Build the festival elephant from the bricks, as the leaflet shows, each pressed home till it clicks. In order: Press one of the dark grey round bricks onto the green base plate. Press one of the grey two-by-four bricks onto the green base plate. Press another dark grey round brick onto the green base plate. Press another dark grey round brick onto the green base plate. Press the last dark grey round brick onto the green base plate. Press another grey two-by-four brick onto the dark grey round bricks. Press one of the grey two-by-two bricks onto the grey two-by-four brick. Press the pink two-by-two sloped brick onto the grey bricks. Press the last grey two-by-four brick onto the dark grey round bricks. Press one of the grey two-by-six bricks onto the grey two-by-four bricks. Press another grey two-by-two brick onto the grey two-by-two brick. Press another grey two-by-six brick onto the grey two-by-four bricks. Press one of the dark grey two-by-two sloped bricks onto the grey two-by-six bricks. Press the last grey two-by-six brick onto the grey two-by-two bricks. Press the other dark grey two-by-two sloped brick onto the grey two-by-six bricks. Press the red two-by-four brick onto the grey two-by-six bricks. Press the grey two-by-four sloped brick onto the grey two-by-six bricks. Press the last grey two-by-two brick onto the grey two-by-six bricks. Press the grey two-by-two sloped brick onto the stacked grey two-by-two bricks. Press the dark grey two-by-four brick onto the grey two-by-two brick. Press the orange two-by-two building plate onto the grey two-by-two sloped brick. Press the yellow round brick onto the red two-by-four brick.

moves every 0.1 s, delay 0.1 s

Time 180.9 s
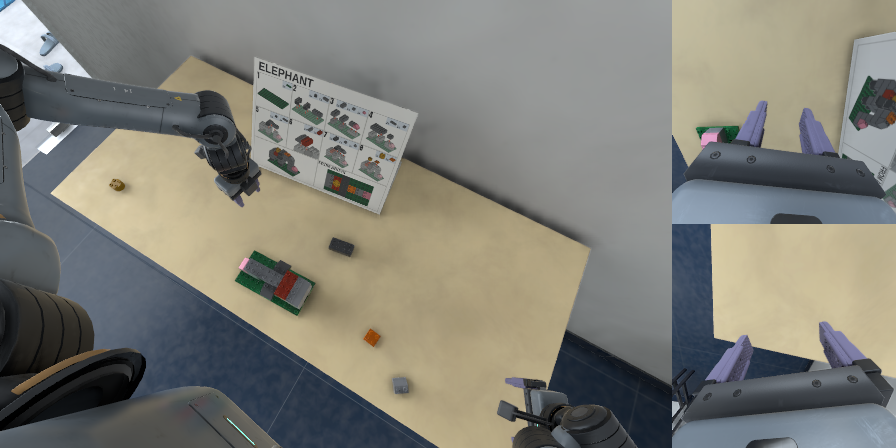C568 R593685222500600500507500600094e530649161 L440689351495600504566500575047e392573324

L472508548499505498500
L473508548499505498500
L472508548499505499500
L472508549499505499500
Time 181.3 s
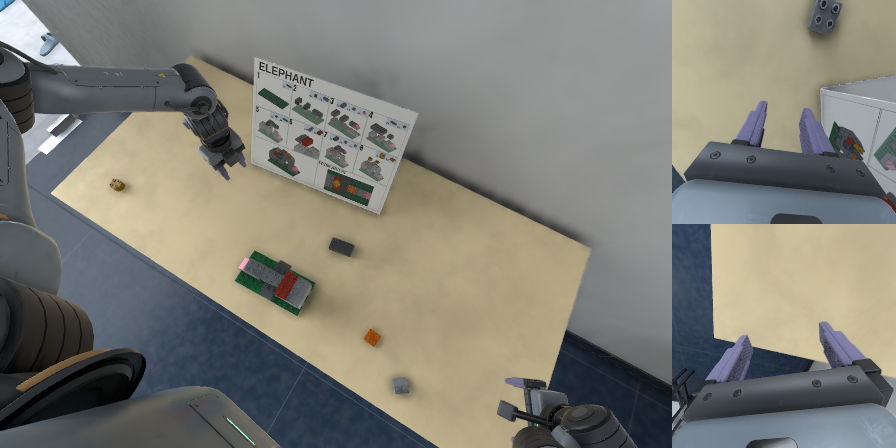C568 R593685222500600500507500600094e530649161 L428693372497600502572500569047e395575326

L473508548499505499500
L474508544499505499500
L477509538500504499500
L485511526500503499500
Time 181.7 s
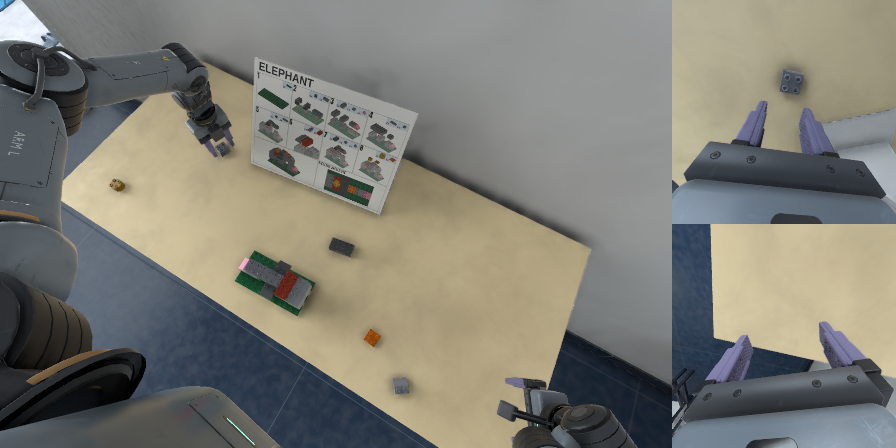C568 R593685222500600500507500600094e530649161 L416697391500600500577500564047e408583330

L492512513500502500500
L497510505
L499507502
L499503501
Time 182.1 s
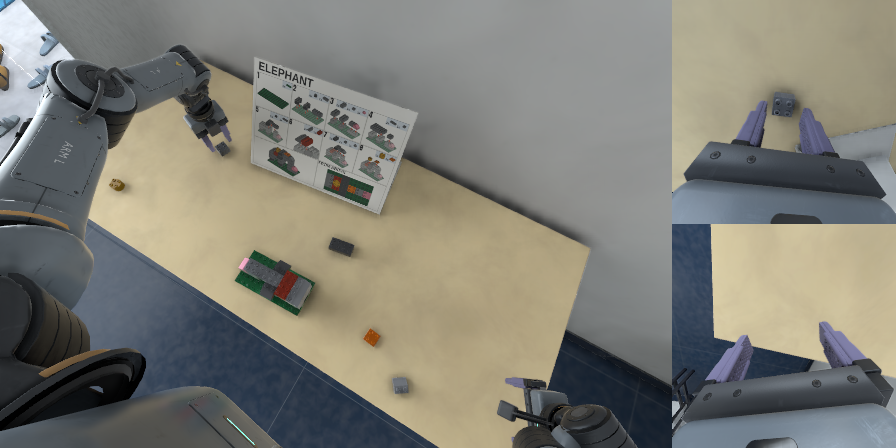C568 R593685222500600500507500600094e530649161 L414701395500600500578500562047e416589330

hold
hold
hold
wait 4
L500505500500499500500
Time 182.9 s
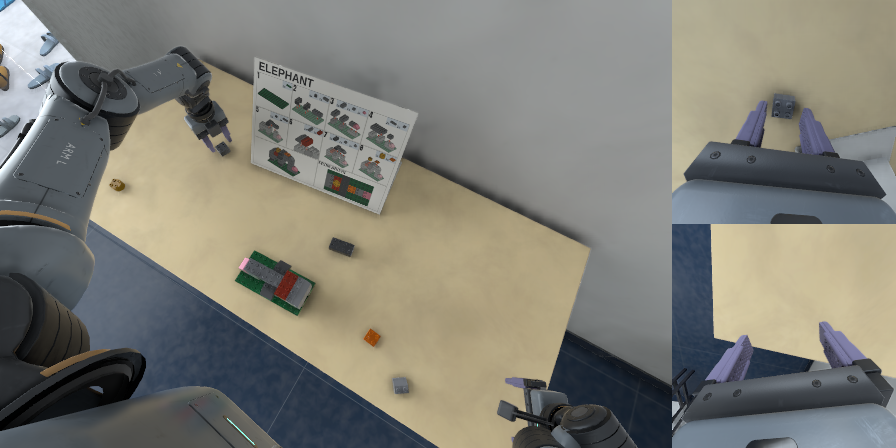C568 R593685222500600500507500600094e530649161 L414701395500600500578500563047e416589330

L500510499500497500500
L500513499
L499513500500499500460
L500509500500499500460e504507499
